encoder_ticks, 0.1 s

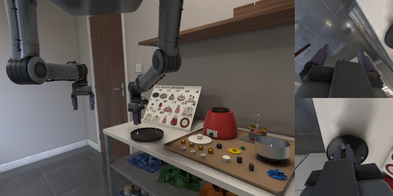R joints 13 -2 -28 63 -16 -75 -12, 438 -58 78, 0 -1 -100, 82 -57 0, 17. L joints -8 2 -6 104 14 -96 -16, 381 234 189, 0 0 -100, -15 -99 0, 94. Torso joints 711. Base. Camera -559 -178 365, 99 5 -14, 5 -100 -5
2193,2030,1735,2767,1869,1198,1906,17,1952,2074,1976,3232,2208,959,1864,94,711,0,0,2048

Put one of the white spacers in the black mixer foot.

2192,2030,1734,2769,1869,1198,1906,13,1952,2074,1976,3232,2208,959,1863,94,711,0,0,2048
